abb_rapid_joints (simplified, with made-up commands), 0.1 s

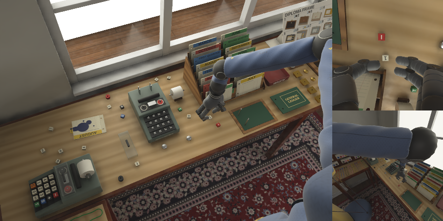R joints 82 63 -122 92 -51 -5 42, 648 -573 45, 0 0 -100, 23 97 0, 34, tips 0 -29 159, 15 28 160, -15 27 160. Torso joints 909. Base. Camera 236 199 1357, 38 -39 -84, -68 -73 3
MoveAbsJ [81.6,62.5,-121.8,91.6,-51.0,-5.3,41.6], v10, fine, tool0;
g_MoveTo 34.2;
Set_thumb [0.0,-29.2,158.7];
Set_index [15.2,27.7,160.4];
Set_middle [-15.2,27.3,160.4];
Set_torso [908.9];
Set_base [0.0,0.0,0.0];

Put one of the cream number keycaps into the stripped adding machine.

MoveAbsJ [81.2,62.3,-121.8,91.1,-50.7,-5.3,41.4], v20, fine, tool0;
g_MoveTo 31.5;
Set_thumb [0.0,-26.6,158.7];
Set_index [15.2,25.2,160.4];
Set_middle [-15.2,24.7,160.3];
